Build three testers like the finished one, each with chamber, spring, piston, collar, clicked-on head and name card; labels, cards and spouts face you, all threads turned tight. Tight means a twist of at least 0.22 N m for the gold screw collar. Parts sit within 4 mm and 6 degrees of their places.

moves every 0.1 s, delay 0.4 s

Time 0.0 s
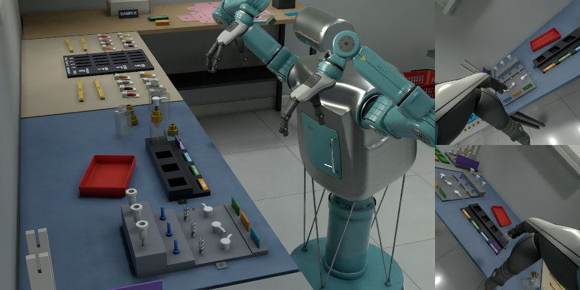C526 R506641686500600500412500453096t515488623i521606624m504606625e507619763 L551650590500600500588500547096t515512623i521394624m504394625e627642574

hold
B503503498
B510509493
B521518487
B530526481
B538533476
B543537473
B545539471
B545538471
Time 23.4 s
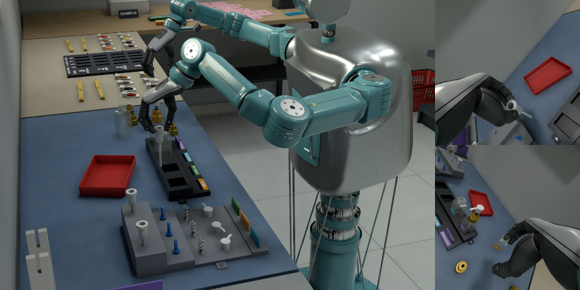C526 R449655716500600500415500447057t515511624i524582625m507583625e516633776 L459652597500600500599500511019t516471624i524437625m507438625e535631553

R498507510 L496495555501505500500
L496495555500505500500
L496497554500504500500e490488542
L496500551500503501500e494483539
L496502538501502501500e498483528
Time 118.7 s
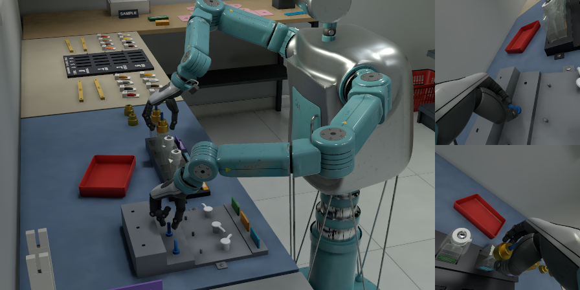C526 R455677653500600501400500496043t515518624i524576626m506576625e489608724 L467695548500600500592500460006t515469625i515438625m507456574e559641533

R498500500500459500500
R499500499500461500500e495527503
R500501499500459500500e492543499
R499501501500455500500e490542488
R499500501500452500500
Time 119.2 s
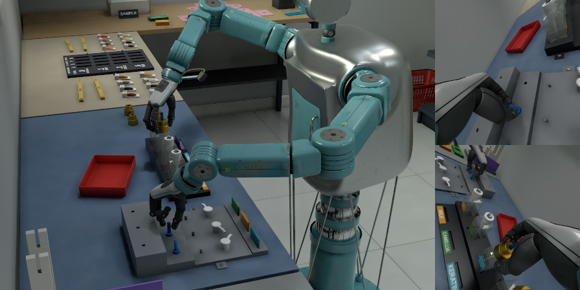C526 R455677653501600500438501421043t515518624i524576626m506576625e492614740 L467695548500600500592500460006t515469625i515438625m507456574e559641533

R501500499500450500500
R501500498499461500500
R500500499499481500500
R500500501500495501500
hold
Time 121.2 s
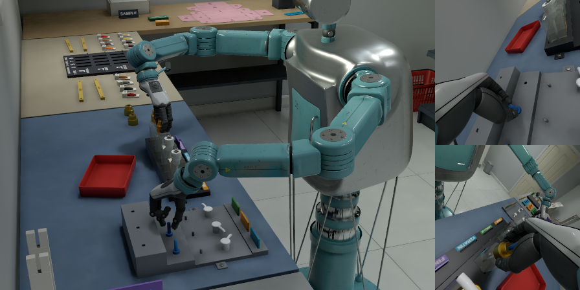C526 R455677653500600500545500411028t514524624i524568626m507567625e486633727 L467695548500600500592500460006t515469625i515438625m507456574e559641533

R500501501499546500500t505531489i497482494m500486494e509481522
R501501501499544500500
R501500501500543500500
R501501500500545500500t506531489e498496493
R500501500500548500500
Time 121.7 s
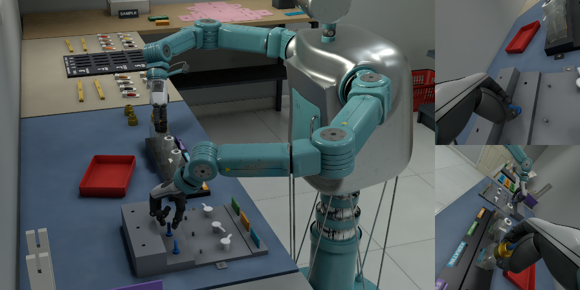C526 R455677653500600501490501401027t513525624i525567626m506566625e489629739 L467695548500600500592500460006t515469625i515438625m507456574e559641533

R500501500500551500500
R500501500500552500500e491492464
R500500499500553500500
R501500499500553500500e493492451
R501500499501553500500e496492448
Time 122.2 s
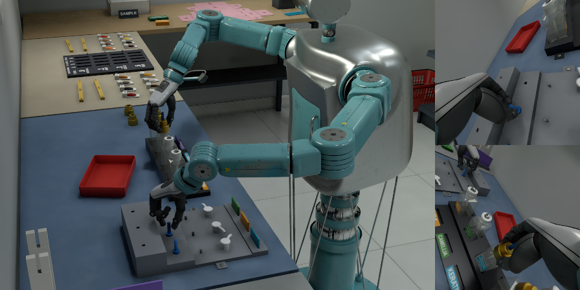C526 R455677653500600500420500440027t514525624i524567626m507566625e490623740 L467695548500600500592500460006t515469625i515438625m507456574e559641533

R500501500501553500500e499495449
R501501499501553500500e504489448
R501501499501553500500e509485451
R500500499500553500500e510491455
R500500499500552500500e511497457
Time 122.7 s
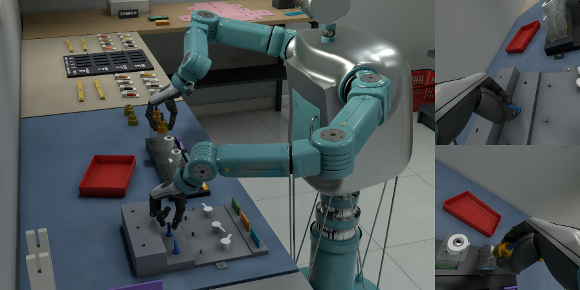C526 R455678653500600500405500530027t514525624i524567626m507566625e486619718 L467696548500600500592500460006t515469625i515438625m507456574e559641533

R500500499500537500500
R500500499500516500500
R501501500500504500500t506531489m499487495
R500500500t505523493i498486496m499491497
hold
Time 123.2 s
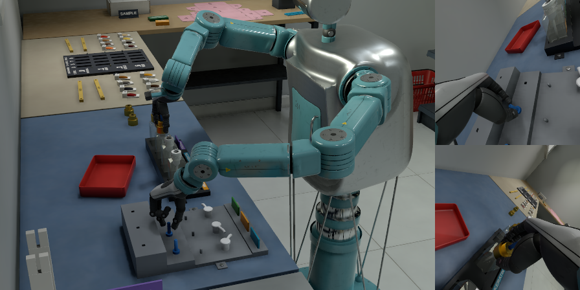C526 R456678653500600500471500596027t514525624i524567626m507566625e490615694 L467695548500600500592500460006t515469625i515438625m507456574e559641533

Rt504521494i498487496m500492497
R500501500t502509498i499494499m500496499
Rt499500500i499500500m500500499
Rt500499500i500501500m500501500
Rt500499500i500502500m500502500
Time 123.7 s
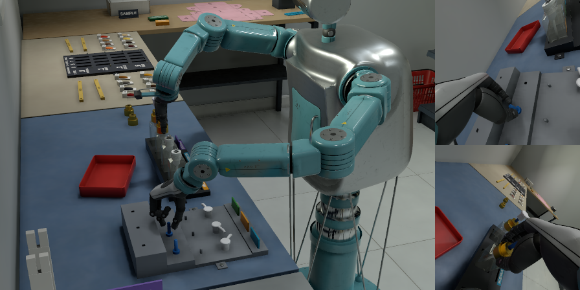C526 R456678653500600500485500599027t514525624i525567626m506566625e491616691 L467695548500600500592500460006t515469625i515438625m507456574e559641533

Rt500499500i500502500m500502500
R500501500500499500500t500497500i500504500m500504500e501497500
R500500500500485500500t501494500i500507499m500508500e500490507
R500499500500464500500t501495500i499505499m500506500
R500499501500451500500t501498500
R500499501500448500500e498482538
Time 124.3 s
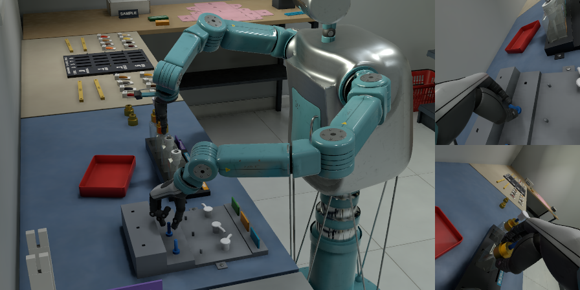C526 R456678653500600500485500599032t514522624i525570626m506569625e490616691 L467695548500600500592500460006t515469625i515438625m507456574e559641533

R499499501500448500500
R500500501500448500500
R500500501500448499500e501495547
R500500500500448499500
R500500500500448500500e504504546
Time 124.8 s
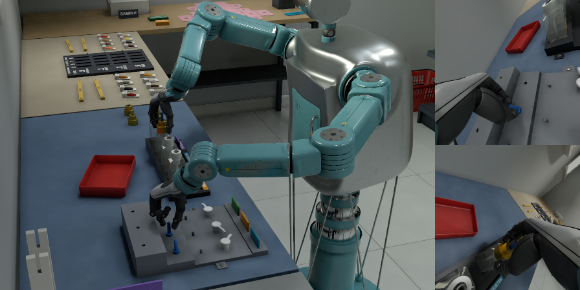C526 R456678653500600500429500571043t515517624i524576625m506576625e490609703 L467695548500600500592500460006t515469625i515438625m507456574e559641533

R500500500499449500500
R499500501499451499500
R499500500500455499500e504511526
R499500500500458500500
R499500499499461500500
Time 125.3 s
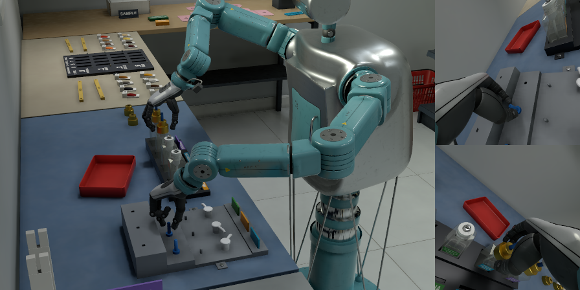C526 R456678653500600501402500482043t515517624i524576625m506576625e490607727 L467695548500600500592500460006t515469625i515438625m507456574e559641533

R499500500499462500500
R499500500500461500500e493534502
R499500499501458500500e490544493
R500501500500454500500
R500501500500450500500
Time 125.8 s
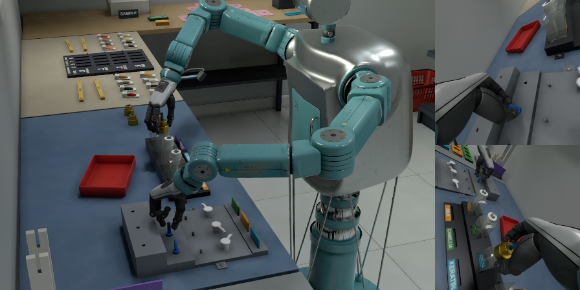C526 R455678653500600500445500416043t515517624i524576625m506576625e492614740 L467695548500600500592500460006t515469625i515438625m507456574e559641533

R500500499500453500500
R501500499499471500500
R501500500500489500500
hold
hold
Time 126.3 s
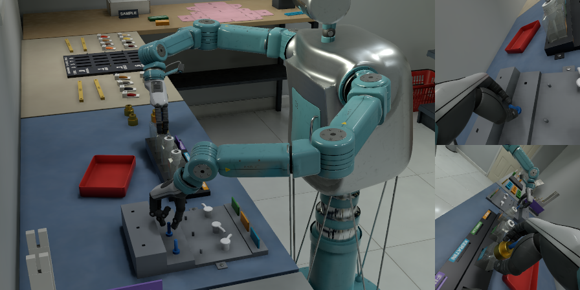C526 R455678653500600500521500402043t515517624i524576625m506576625e487631734 L467695548500600500592500460006t515469625i515438625m507456574e559641533

hold
hold
R499500500
R499501500
hold
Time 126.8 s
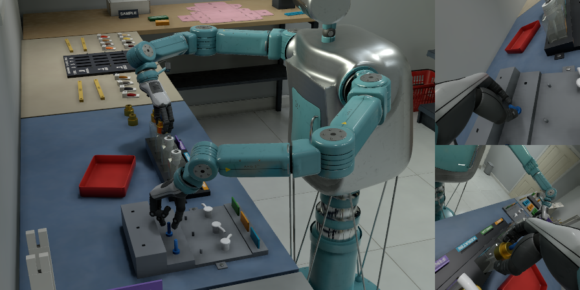C526 R455678653501600500546500411043t515517624i524576625m506576625e486633727 L467695548500600500592500460006t515469625i515438625m507456574e559641533

hold
Rt500502500
Rt500506500i500495500m500496500
R500499499
Rt500505500i500496500m500496500
Rt500504500i500496500m500496500
Rt500504500i500496500m500496500
Rt500499500i500501500m500496500
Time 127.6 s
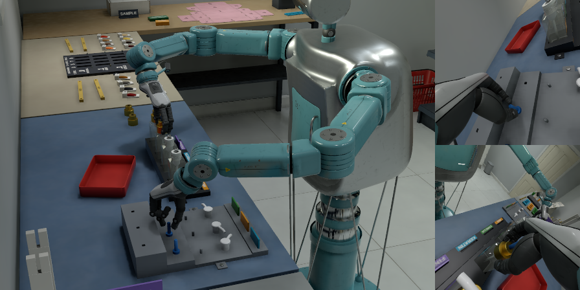C526 R455678653500600500546500411040t515520624i524575625m506575625e486633727 L467695548500600500592500460006t515469625i515438625m507456574e559641533

Rt500502500i500499500m501500500
Rt501514497i499494499m500496499
Rt502524493i499489497m500492497
Rt502519494i499491498
R500500501500513501500t502520493i499489497m499490496
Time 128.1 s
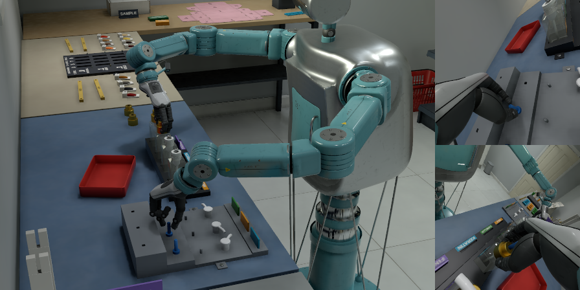C526 R455678653500600500546500411031t515523625i524570625m506569625e486632727 L467695548500600500592500460006t515469625i515438625m507456574e559641533

R499500501500533501500t502520494
R500500501500545500500e510487536
R501500501500547500500t503522493i498488497
R501500500500545500500t504526491i498486496m500488496
R500500500499544500500t505529490i498485496m500487495
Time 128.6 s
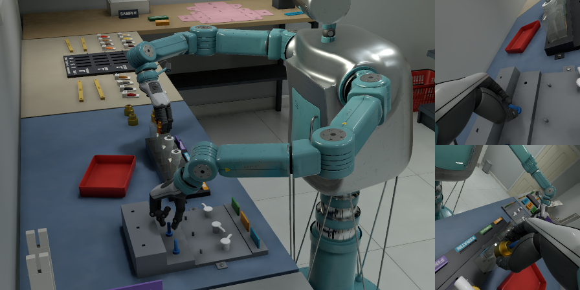C526 R455678653500600500539500408028t515527624i524570625m506569625e486632729 L467695548500600500592500460006t515469625i515438625m507456574e559641533

R500500500499543500500
R501500500500545500500e499493495
R500500500500547500500i497485496
R499500499499549500500
R499500499500550500500
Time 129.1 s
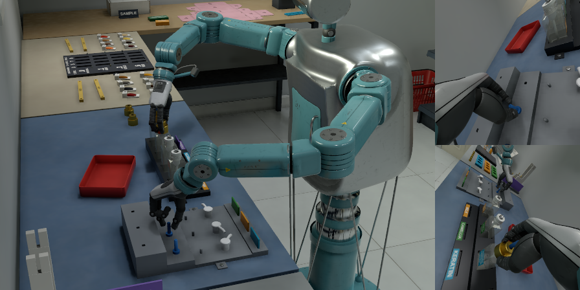C526 R455678653500600501460501408027t514527624i525569625m506569624e490624742 L467695548500600500592500460006t515469625i515438625m507456574e559641533

R500500499500551500500e492490459
R500500500500552501500
R500500500501551501500e496492452
R500500500501551500500
R500500499500551500500e501498452
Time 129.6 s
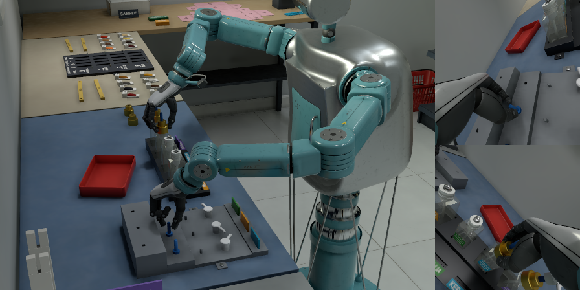C526 R455678653501600500405501470027t514527624i524569625m506569624e488621733 L467695548500600500592500460006t515469625i515438625m507456574e559641533

R500501499500551500500e506491453
R500500500500550500500e508492456
R500500500500548500500e509496461
R500500500501532500500
Rt510529490
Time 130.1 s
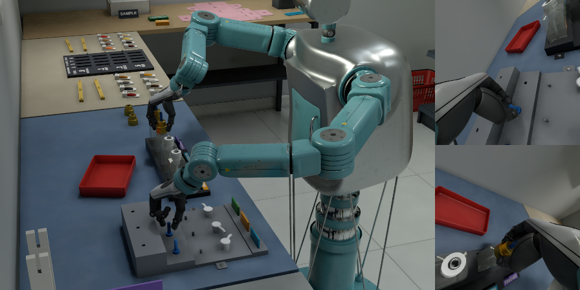C526 R455678653500600500419500558027t514527624i524569625m506569624e486618709 L467695548500600500592500460006t515469625i515438625m507456574e559641533

R501500500500502500500
hold
R500500500t514529490m499485495
Rt511524493i498489497m499488496 Lt500497500i500502500
Rt504509498i499496499m500495499 Lt500494500i501505500
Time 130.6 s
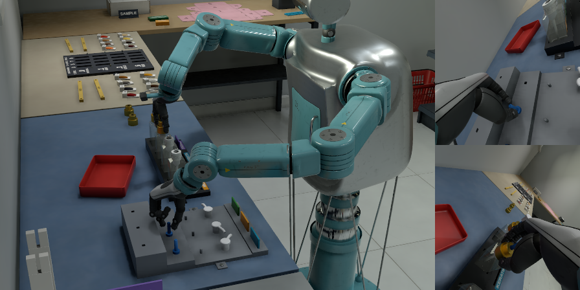C526 R455678653500600500471500596026t509527624i524568625m506569625e490616693 L467696548500600500592500460006t515469625i515438625m507456574e559641533

R500501501t499500500i500501500m500501500 Li501505500
Rt500499500m500501500 Lt500495500i501505500
Rt501499500i500502500m500502500 Lt500495500i500505500
Rt501498500i500502500m500502500 Lt500497499i500503499m500500499
R500500500t502495500i500505500m500505500 Lt501495498i501505498m500500497
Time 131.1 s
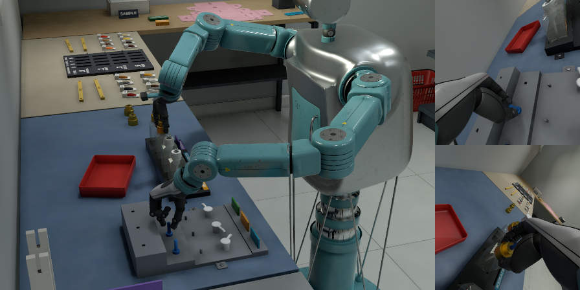C526 R456678653500600500470500595027t509527624i525568625m506569625e490616694 L467695548500600500592500460003t515466625i516440626m507456574e559641533

R500494499t504490500i499509500m500507500 L500501500
R500486499t505493500i499506500m500505500 Lt500492498i501508498m500500497
R500479500i499502500m500501500e505483499 Lm500500497
R500476500t502500500e507478499 Lm500500497
R500468500e508478499 L500495500
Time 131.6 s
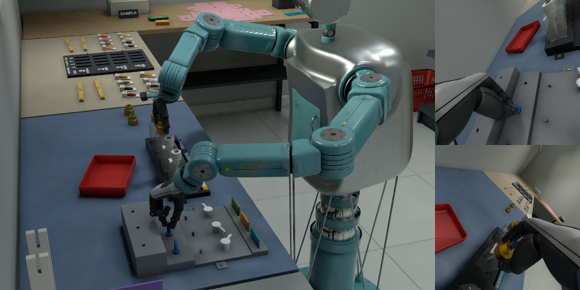C526 R456678653500600500471500596035t509523624i525572625m506573625e490616694 L467695548500600500592500460000t515463625i516443626m507456573e559641533

R499462502t501500500e510475500 L500490500t501492498m500500497
R494462513500499500500e509473509 L500483501
R488466527500498500500e505476521 L500477504500499500500
R483480540500498500500e499486534 L499473517
R479493547500498500500e496494540 L497471531500498499500
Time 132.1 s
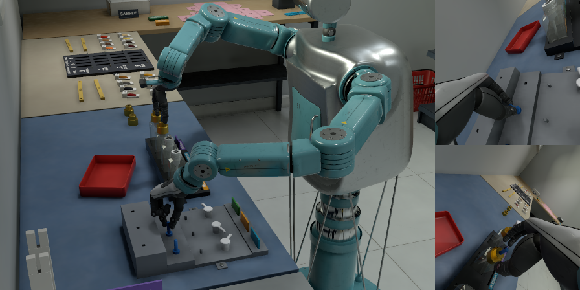C526 R456667653500600500471500596046t514516624i524577625m506577625e492608693 L467695548500600500592500460000t515463625i516444626m507456569e559640533

R478503550500497500500e496498541 L497472542500498499500
R478507550500497500500e497501540 L497474546500497500500
R478510549500497500500e498504538 L497477548500497500500
R478513549500497500500 L497479548500497500500
R479516548500497500500 L497481549500497500500
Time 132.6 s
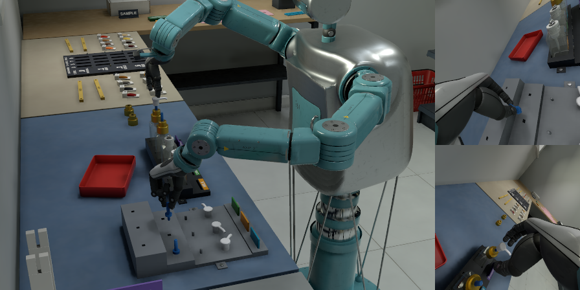C526 R449653668500600500468500595046t515516624i524577625m506577625e494598706 L467683555500600500592500462000t515462625i516444626m507456566e559635533

R479517548500497501500 L496481549501497500500
R479519547 L497482550501497500500
R480521546501498500500 L497482550500497501500
R480524545501497500500 L497484550500497500500
R481526544500497500500e501522525 L497485550500497500500e477485527
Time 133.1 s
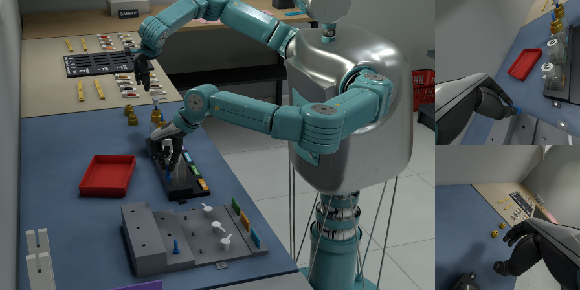C526 R437659694501600500463501593046t515516624i524577625m506577625e493601726 L465671580500600499594500467000t515462625i516444626m507456566e551628538

R482530542500498501500e501525522 L497487551500497500500e478483530
R483535538500498501500e501526517 L496488551500497500500
R488541527500498500500 L496493550
R493545515500498500500 L497499547500498500500
R497538505 L498506531
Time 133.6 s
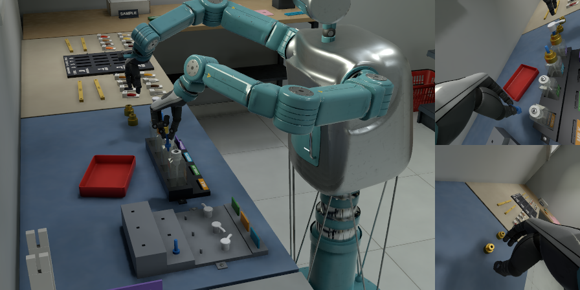C526 R426671719501600500458500591046t515516624i524577625m506577625e493610741 L463661607500600500596500473000t515462625i516444626m507456566e539621550

R500526501 L499512513501499501500
R500513499 L500510502
hold
L500501500
hold
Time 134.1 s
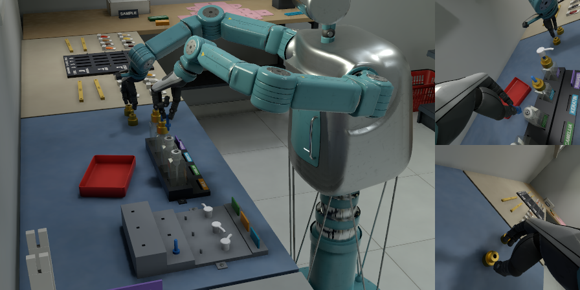C526 R421692731501600500455500589046t515516624i524577625m506577625e492623746 L462659631500600499597500477000t515462625i516444626m507456566e529617566

hold
hold
R501506500 L501501499501500501500
R501512500 L502502498502500502500
R501518500e499513500 L501504498502500501500
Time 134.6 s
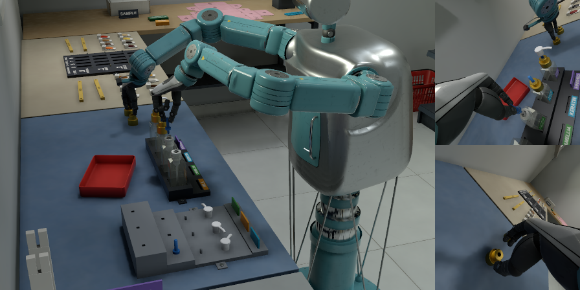C526 R421695731500600500455500589046t515516624i524577625m506577625e492624745 L462662632499600500597501477000t515462625i516444626m507456566e529618566

R500520500 L500507499
R500519501 L500511501
R500515500 L500512500
R500509500 L500509500
R500503500
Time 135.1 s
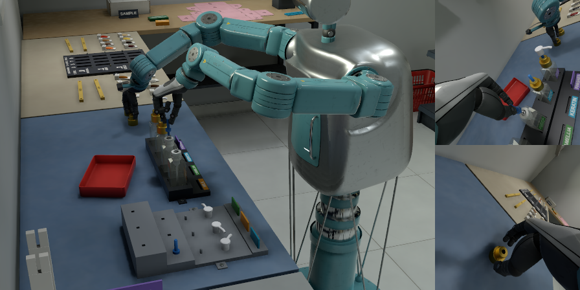C526 R421700731500600500455500589046t515516624i524577625m506577625e491627745 L462663631498600503597503477000t515462625i516444626m507456566e529619564

hold
L500500500
Rt500502500i500498500m500497500 Lt501494498i501506498
Rt500505500i500495500m500495500 Lt500498499i500502499
Rm500495500 L500499500t500501500i500499500
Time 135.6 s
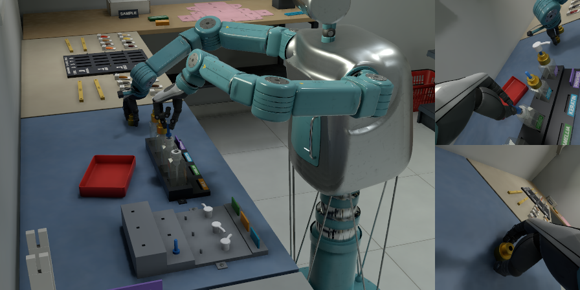C526 R421706731500600500455500590046t515516624i524577625m506577625e491631744 L462667631498600503597503477000t515462625i516444626m507456566e529622564

R501499499t500504500i500495500m500495500 Lt500501500i500499500
Rt500503500i500496500m500495500 Lt500502500i500498500
R500500500t500503500i500496500m500495500 Lt500502500i500498500
Rt500503500i500496500m500495500 L500499500t500505500i499495500m500500501
Rt500499500i500496500m500501500 L500493500m500501503
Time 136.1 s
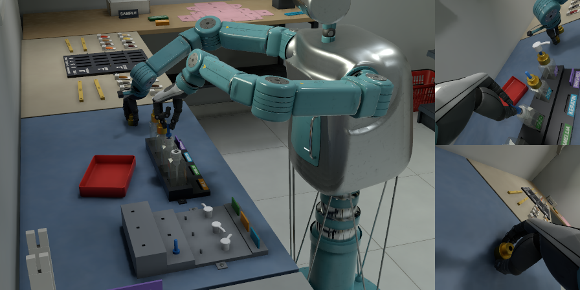C526 R421706731500600500455500589037t515520624i524572625m506572625e491631744 L462667631498600503597502477000t515464625i516442626m507456566e529622564

Ri500498500m500501500 L500486498m500500505
Rt501512498i499496499m500494498 L501486487t501501499i500499499m500500505e507491491
R500499500500499500500t502522495i499492498m499489497 L502491473m499500504
R500492500500498500500t501515497i499495498m500493498 L504500459500501500500
R500482500500497500500t501516496i499493498m500492497 L505507450500502500500m500500502
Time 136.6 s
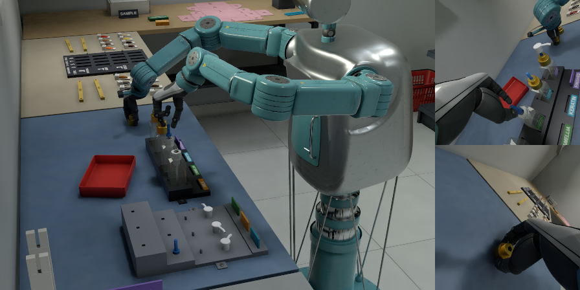C526 R421705731500600500455500589032t515521624i524567625m506568625e491631744 L462665631498600503597503477006t514469625i515438626m507457569e529621564

R500467500500493500500t502519495i499491497m500491496 L506511446499503499500
R500454500500489500500t502521494i499490497m499490496 L506512446499503499500e526510469
R500447500500486500500 L506513447500503500500e528508471
R501445499500483500500 L506514446500503500500
R503447493500481500500e514477515 L505515446499503499500e516507485
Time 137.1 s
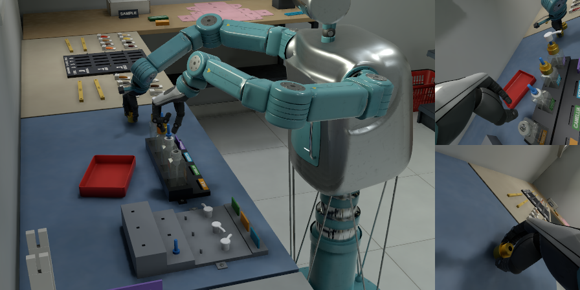C526 R421700731500600500452500588028t515524624i524567625m506567625e492629746 L464664612498600502597503475007t515469624i515437625m506457574e537621553

R506450486500480500500t502523493i498489497m500489496 L505515446499503499500e523513482
R510456475500479500500t501521494i498490497 L506515447499503500500e523514483
R514464465500477499500t501520495m500490497 L506517446499503500500e520512486
R516470458500476500500 L504515447499503500500
R519477454500476500500m500490496e503488498 L505516448500503500500
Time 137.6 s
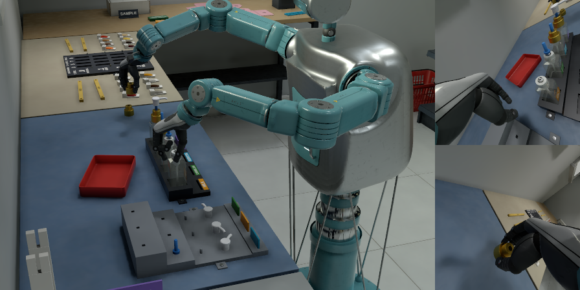C526 R422672729500600500428500570027t515524624i524567625m506566625e498618755 L467671584499600501595501469007t515469624i515437625m507457574e551626539

R519484452500475500500t502522494m500489496e501488495 L506517448500503499500
R519489450500475499500t501520494i499491498m500490496 L506519447499503499500
R520492450499474499500 L505520449499503500500
R520494450499474499500 L504521452499502500500
R521497450500475500500t502523493i498489497m500488495 L504521464
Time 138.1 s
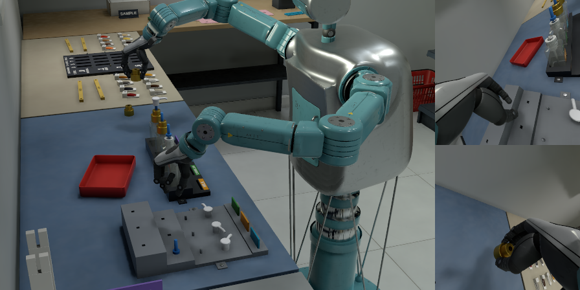C526 R430656709499600501406499533027t515524624i524567625m506566625e502611757 L470679555499600501593501464007t515469624i515437625m507457574e561633532

R521499449500475500500t502524493i498488497e493494484 L502521477499501500500
R520501449499476499500e492495482 L501519489
R520502450499477499500t502527491i498487496m500486494e490498479 L500516497
R520504450499478500500t503529490i498486495e490498477 L500509500
R520505450500479500500m499486494
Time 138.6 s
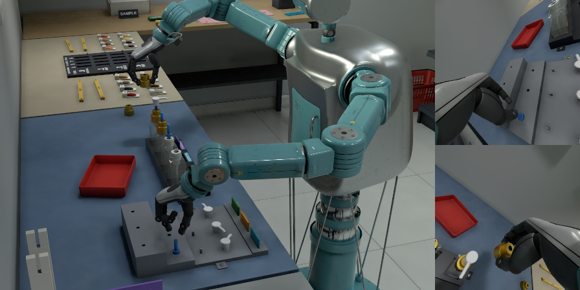C526 R441652682499600501401500486027t515524624i524567625m506566625e499608752 L472690532500600501592500461007t515469624i515437625m507457574e564639531

R521506449500480500500
R520508450499481500500
R519511452499484500500t502522494i498490497m500489496e491502469
R518512455499486500500t502521494
R514512466500490500500t501520494m500490496
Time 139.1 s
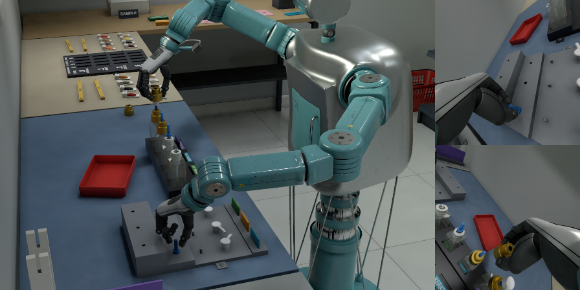C526 R452654655500600501415500448027t515524624i524566625m506566625e494606739 L472695530500600500592500461007t515469624i515437625m507457574e563642531

R508511479500494500500i499490497
R504506491
hold
R500500500499500500500
hold
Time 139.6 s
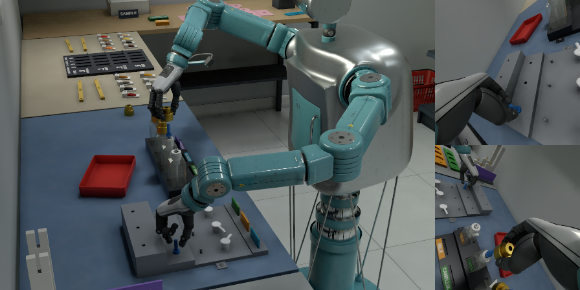C526 R461660632500600501431500428027t515524624i523567625m506566625e490608723 L472695530500600500592500461007t515469624i515437625m507457574e563641531

hold
hold
R500502500501500501500
R500509500
R500515500
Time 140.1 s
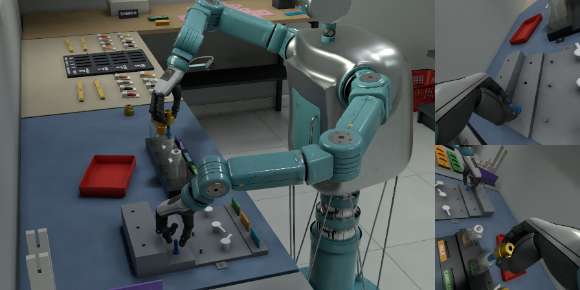C526 R462661631500600500432500427027t515524624i524567625m506567625e489609722 L472695530500600500592500461007t515469624i515437625m507457574e563641531

R500519500
R499518500
R500514500
R501510500
R500508501e500499499
R500507501e500500499
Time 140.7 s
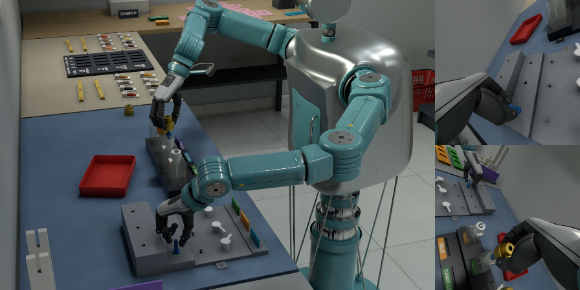C526 R462666631499600501432500427027t515524624i524567625m506567625e488611721 L472695530500600500592500461007t515469624i515437625m507457574e563641531

R500505500
R500505500
R500506500
R500506500
R500505500
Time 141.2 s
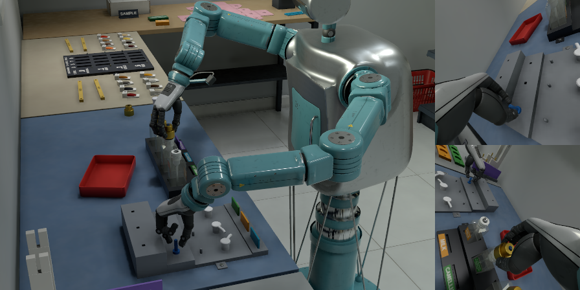C526 R462672631499600501432500427027t515524624i524567625m506567625e488613721 L472695530500600500592500461007t515469624i515437625m507457574e563642531

R500505501
Rt502521494m500489495
Rt503524493i498488497m500487495
Rt503527491i498486496m500486494
Rt503528491m500485494
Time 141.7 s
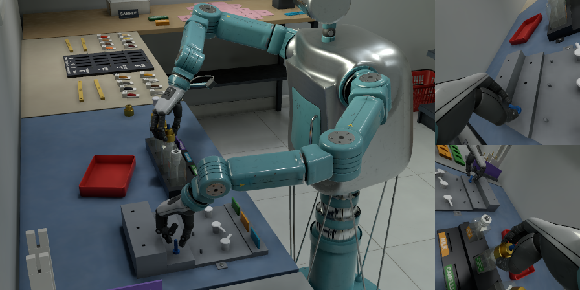C526 R462675631499600501432500427027t515524624i524567625m506567625e487615721 L472695530500600500592500461007t515469624i515437625m507457574e563641531

hold
hold
hold
hold
hold
hold
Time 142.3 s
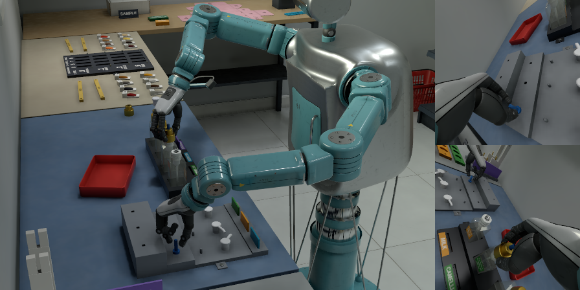C526 R462675631499600500432499427027t515524624i524567625m507567625e487615721 L472695530500600500592500461007t515469624i515437625m507457574e563641531

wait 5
R500499500
R500494500
R500488500t504529490
R500484500
R500484500
R499484500
R499484500
R500485500
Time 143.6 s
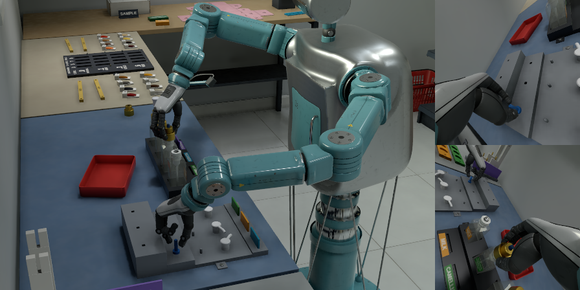C526 R462672631499600501432500427027t515524624i524566625m507566625e487614721 L472695530500600500592500461007t515469624i515437625m507457574e563641531

R500487500e503491500
R500488500
hold
R500498500
hold
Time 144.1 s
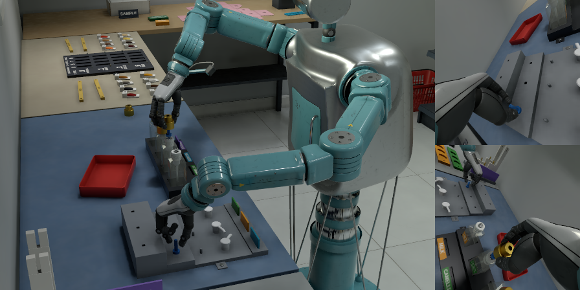C526 R461664631499600501432500427027t515524624i524566625m507567625e488611721 L472695530500600500592500461007t515469624i515437625m507457574e563641531

hold
R500508500
R500517500499500499500
R500521500
R500519500
R500514500
